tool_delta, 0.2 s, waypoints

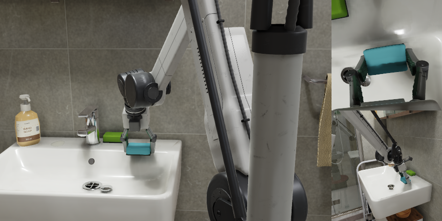R -90 473 1284, 3 94 34, 100 0 -10, 73. Base. Camera 1361, 0 26 97, 100 1 0

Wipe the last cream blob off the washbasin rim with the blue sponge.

R468438480500500500499 B500500500
